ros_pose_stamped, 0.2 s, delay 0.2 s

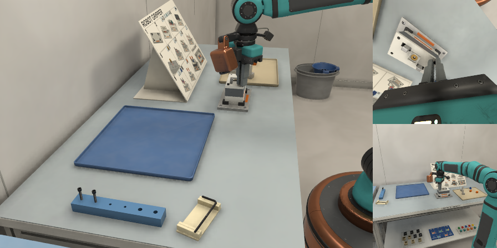R 548 214 89, 0 0 -100, -89 45 0, 7. Camera 254 1189 495, 39 -78 -48, -90 -44 -2
pose: {position: {x: 0.5484, y: 0.2143, z: 0.0893}, orientation: {x: 0.524, y: -0.852, z: 0.001, w: 0.002}}
gripper: {position: 0.0067}

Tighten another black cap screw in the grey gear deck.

pose: {position: {x: 0.5483, y: 0.2145, z: 0.0892}, orientation: {x: 0.060, y: -0.998, z: 0.000, w: -0.002}}
gripper: {position: 0.0002}
